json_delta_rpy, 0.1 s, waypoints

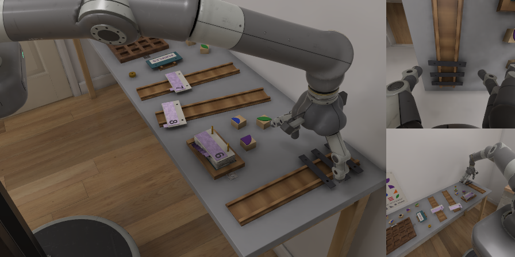R 758 -342 77, 10 4 -99, -9 100 3, 134, tips 0 -80 176, 30 125 157, 0 77 178, -30 124 157. Camera 297 -844 723, 23 72 -66, 93 -36 -7

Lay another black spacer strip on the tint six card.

{"arm": {"position": {"x": 6.0, "y": -6.6, "z": -24.0}, "rotation": {"roll": -0.4, "pitch": -0.9, "yaw": -0.2}, "thumb": {"thumb_x": 0.0, "thumb_y": -0.5, "thumb_z": 0.0}, "index": {"index_x": 0.0, "index_y": 0.3, "index_z": -0.2}, "middle": {"middle_x": 0.0, "middle_y": 0.9, "middle_z": -0.1}, "ring": {"ring_x": 0.0, "ring_y": 0.1, "ring_z": -0.1}}}
